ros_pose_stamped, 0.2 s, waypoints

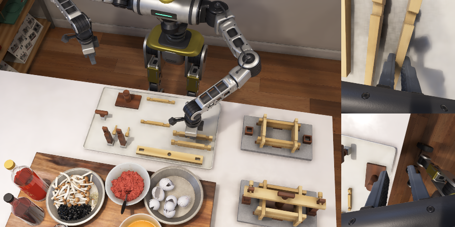R 350 -260 223, 0 0 -100, -84 -54 0, 32. L 504 242 38, 0 0 -100, -99 -11 0, 11. Base. Camera 1197 418 1432, -48 -19 -86, -30 95 -4
right_pose: {position: {x: 0.3504, y: -0.2596, z: 0.2227}, orientation: {x: -0.877, y: 0.480, z: -0.001, w: 0.000}}
right_gripper: {position: 0.0318}
left_pose: {position: {x: 0.5042, y: 0.2415, z: 0.0382}, orientation: {x: -0.745, y: 0.667, z: 0.003, w: 0.000}}
left_gripper: {position: 0.0111}
base: {forward: 0.0000, left: 0.0000, turn_left: 0.000}

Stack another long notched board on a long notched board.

right_pose: {position: {x: 0.3500, y: -0.2599, z: 0.2230}, orientation: {x: -0.877, y: 0.480, z: -0.001, w: 0.000}}
left_pose: {position: {x: 0.5038, y: 0.2465, z: 0.0842}, orientation: {x: -0.746, y: 0.665, z: 0.001, w: 0.001}}
left_gripper: {position: 0.0002}
base: {forward: -0.0001, left: 0.0000, turn_left: 0.000}
